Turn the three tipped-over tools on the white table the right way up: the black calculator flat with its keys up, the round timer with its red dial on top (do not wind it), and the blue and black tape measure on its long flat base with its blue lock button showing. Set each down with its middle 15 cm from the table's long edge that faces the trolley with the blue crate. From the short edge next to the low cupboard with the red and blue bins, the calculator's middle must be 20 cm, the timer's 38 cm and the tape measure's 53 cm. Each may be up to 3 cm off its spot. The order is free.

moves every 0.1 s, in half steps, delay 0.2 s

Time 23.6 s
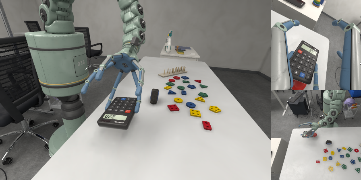C527 R485554329479544413416537539166t500411691i584473692m552571692r447573691l414472690e487473417

R478566433493494512500r517477504
R482560456l526509505
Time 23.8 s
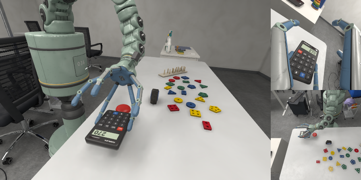C527 R482560319476539411412529536165t500411691i584473692m552571692r447573691l414472690e486483408

R490548475r517476504
R494536487500498500500l527509504
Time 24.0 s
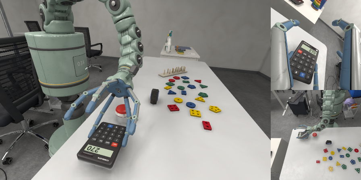C527 R480567314476537410411528535165t500411691i584473692m552571692r447573691l413472691e484491403

R497526495r518476504l528509504
R500516500
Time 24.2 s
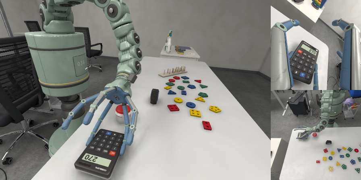C527 R479571312476537410411528535165t500411691i584473692m552571692r447573691l414472691e483495401

R502506499t500494500i506498500m504505500r514481506l522507506
R502496499t500488500i512496500m507510500r510486508l516505508
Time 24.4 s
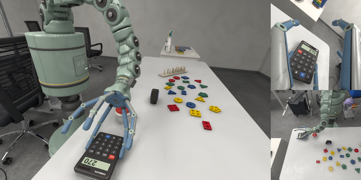C527 R479572312476537410410528535165t500411691i584473692m552571692r447573691l414472691e482497401

R500492500t500485498i515495497m509513497r505493506l508503506
Rt500490497r504495503l506502504
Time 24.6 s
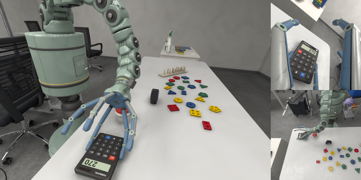C527 R479572312477537410410528535175t500405691i590471692m556577692r447574693l413472693e482497401

Rr502497502l504501502
Rr501498500l502501500
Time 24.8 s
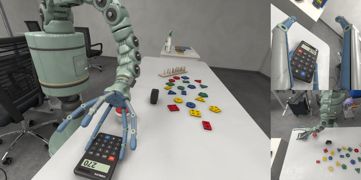C527 R479572312477537410410528535182t500396690i599468689m561584690r446575694l412471694e482496401

Rr500500499l500500499
Rr499501499l498499499
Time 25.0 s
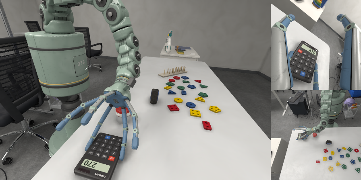C527 R479572312477537410410528535182t500395688i600467689m562585689r445576694l411471694e482496401

Rr498503498l496499498
Rr497504498l495498498
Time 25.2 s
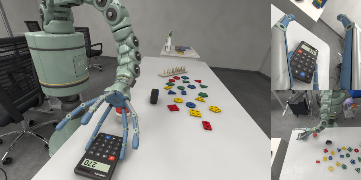C527 R479572312477537410410528535182t500395688i600467689m562585689r444577693l409471693e482496401

Rr496506497l493498497
Rr496506497l493498497
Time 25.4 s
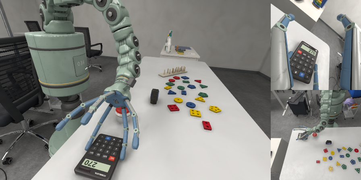C527 R479572312477537410410528535182t500395688i600467689m562585689r443579692l407470692e482496401

Rr497505498
Rl495498498
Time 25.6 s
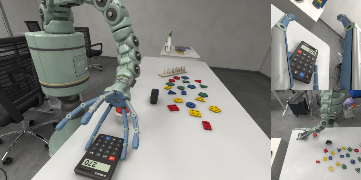C527 R479572312477537410410528535182t500395688i600467689m562585689r440582690l404469691e482496401

Rl495498497
Rr498502499l494498497
hold
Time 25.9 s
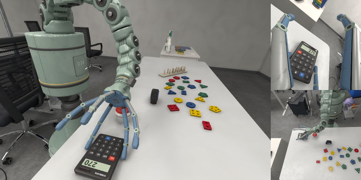C527 R479572312477537410411528535182t500395688i600467689m562585689r439584689l402468689e482496401

R500496500l494498498
R500476500r498503498l493498497
R501454502t500502501i498501501m499498501r500499500l499500500
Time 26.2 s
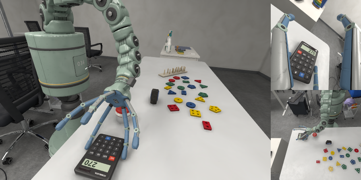C527 R479571312477537410411528535182t500395688i600467689m562585689r438585689l401468689e482495401

R501434504502502496500t500506503i493502503m495494503r505493503l508503503
R500428510503506491500t500510504i486505505m491488505r509487506l516505506
